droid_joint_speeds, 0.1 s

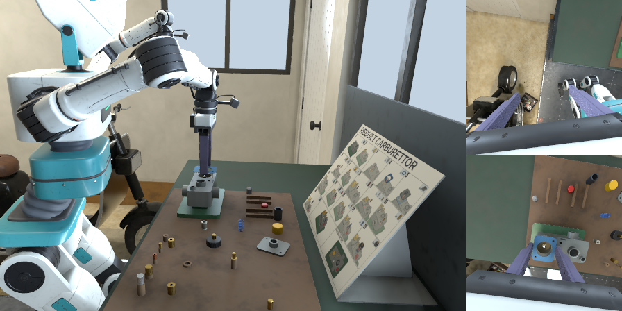R joints 118 26 -111 102 -67 78 84, 431 -93 118, 0 0 -100, -27 -96 0, 58. L joints 169 66 -136 98 -59 115 -153, 336 414 318, 0 0 -100, 0 -100 0, 128. Torso joints 299. Base. Camera 293 -1062 455, 21 93 -29, 98 -22 2

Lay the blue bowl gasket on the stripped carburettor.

[-0.03, -0.01, -0.02, 0.03, -0.04, -0.04, 0.03, 0.56, 0.00, 0.01, 0.00, 0.00, 0.00, 0.00, 0.00, 0.00, 0.000, 0.000, 0.000, 0.00]
